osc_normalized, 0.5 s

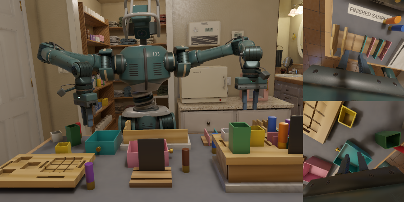R 472 -254 127, 0 1 -100, -77 -64 -1, 24. L 488 398 158, 0 -1 -100, -14 -99 1, 28. Base. Camera 1341 -57 365, -98 7 -18, 8 100 -4

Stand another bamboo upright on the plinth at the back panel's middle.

[0.110, 0.066, -0.007, -0.001, 0.001, -0.555, 0.56, 0.040, 0.214, -0.150, 0.000, 0.000, 0.000, 0.48, 0.000, 0.000, 0.000]
